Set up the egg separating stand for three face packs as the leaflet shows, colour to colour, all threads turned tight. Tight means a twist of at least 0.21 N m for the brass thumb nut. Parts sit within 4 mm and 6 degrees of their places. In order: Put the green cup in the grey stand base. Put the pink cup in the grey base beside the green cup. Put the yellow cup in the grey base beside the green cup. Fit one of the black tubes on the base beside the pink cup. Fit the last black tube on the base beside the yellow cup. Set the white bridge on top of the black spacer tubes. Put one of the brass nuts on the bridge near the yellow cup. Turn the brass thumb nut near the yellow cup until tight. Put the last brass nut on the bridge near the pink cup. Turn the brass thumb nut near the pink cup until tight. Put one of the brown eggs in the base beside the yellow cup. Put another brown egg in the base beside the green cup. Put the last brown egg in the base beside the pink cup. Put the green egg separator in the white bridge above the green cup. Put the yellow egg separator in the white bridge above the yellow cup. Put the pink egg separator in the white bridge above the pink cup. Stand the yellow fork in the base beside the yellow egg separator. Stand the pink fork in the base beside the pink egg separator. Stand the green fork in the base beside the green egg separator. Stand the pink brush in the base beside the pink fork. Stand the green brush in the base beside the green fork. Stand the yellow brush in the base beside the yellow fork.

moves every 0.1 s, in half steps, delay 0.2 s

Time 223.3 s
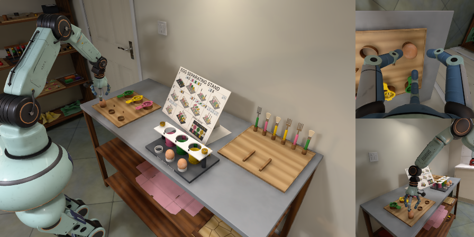C534 R370670579481596520479476595058t500463647i532519647m468519647e367551504

R500552500t500503500i497498500m503498500
R500544500t500503499i496497499m504497499
R500530500t500499500i500500501m499500500
R500514500t500500501m499500500
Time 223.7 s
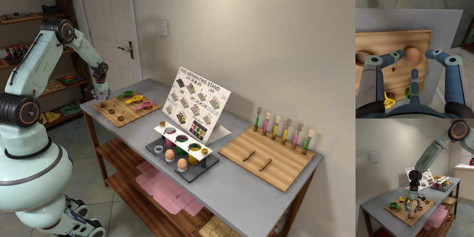C534 R370679579481596520478476594051t500466646i529517646m471517646e368556508

Rt500499501m499501501
R500500500
Rt500506499i494497499m504498500
Rt500506500
Rm505497500
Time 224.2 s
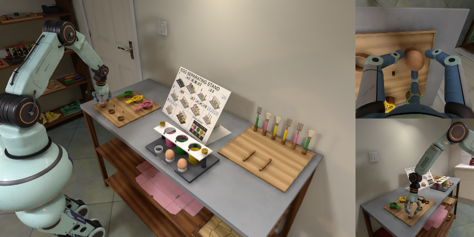C534 R370682579481596521478475594052t500466647i530517647m470517647e369558509

Rt500505500i496497500m504498500
Rt500500499i500499500m504498500
Rm504497500
Rt500503499i498499499m502499499
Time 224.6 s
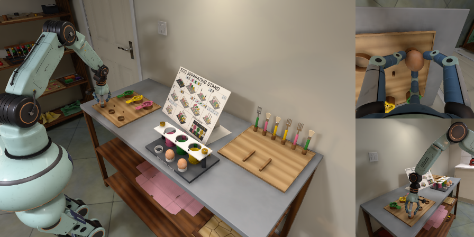C534 R370682579481596521478475594041t500471647i524514647m475514647e369558509

Rt500507499i493496498m505497498
Rt500510498i490495497m508496497
hold
Rt500506498i494496498m505497498
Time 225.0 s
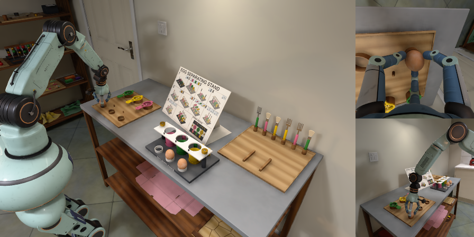C534 R370682579481596521478475594040t500471647i524514647m476514647e369558509

hold
hold
R500486500
R500472500
R500460500
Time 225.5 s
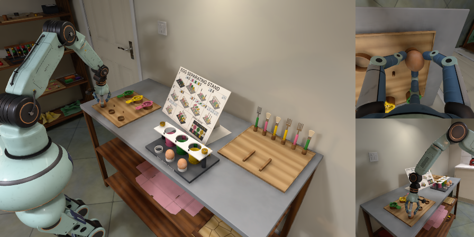C534 R370682579481596520478475594039t500472647i524514647m476514647e369558509

R502452498
R507458491500502498500i493495497m506496497
R516470479500506500500t500507498m507496497
R531482463500510500500i492494497m508495497
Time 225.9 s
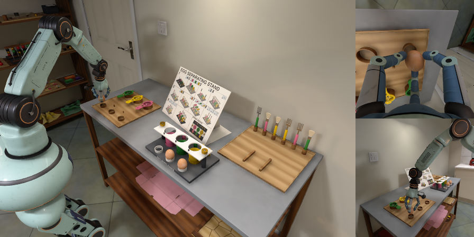C534 R370673579481596521478475594039t500472647i524514647m476514647e368553506

R546486448500514500500
R559488433500518500500
R568488422498520500500
R569486418498522500500m506496498
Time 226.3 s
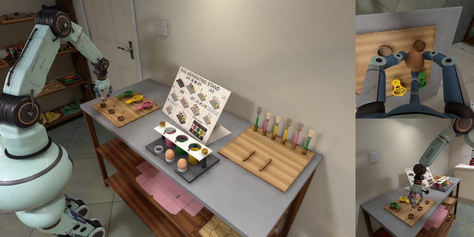C534 R378669570483596523486475596038t500472647i524514646m477513646e370547500

R569486418498522500500m507496498
R569486418500522500500
R571486418500522500500t500508497m508495497
R569486418498520500500t500507497i493495497m507496497
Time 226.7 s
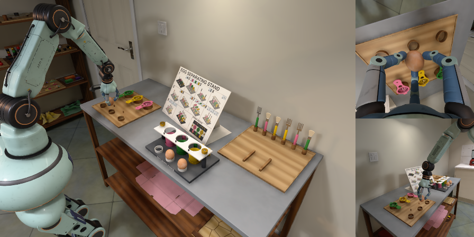C534 R394666552487596525502475597039t500472647i523514646m477513646e376540489

R569486418498520500500t500508497i492494497
R570486420498522498500m507495497
R570486420498522498500
R570488420498522500500
